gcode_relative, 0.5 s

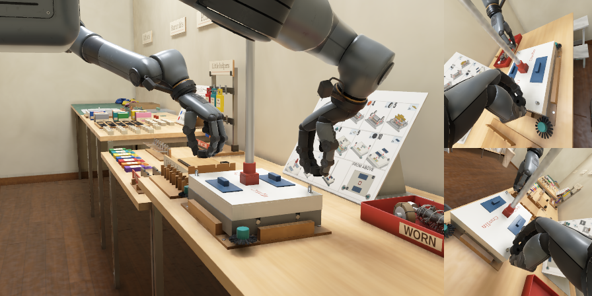R 556 -105 952, 0 -1 -100, -13 99 -1, 22, tips 17 27 123, 25 65 125, 6 65 125, -14 42 56. L 408 150 955, -1 0 -100, -70 71 1, 21, tips 17 -29 123, 25 -67 124, 6 -67 125, -13 -42 57. Base. Camera 84 -846 1130, 34 92 -16, 94 -35 0

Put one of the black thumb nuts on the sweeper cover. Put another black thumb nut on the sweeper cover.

T1 G91 G1 X-2.7 Y12.6 Z-1.2 A0.3 B-0.1 C18.6 S7.3
T2 G91 G1 X-18.6 Y-13.0 Z-0.2 A0.1 B-0.2 C-11.9 S6.8
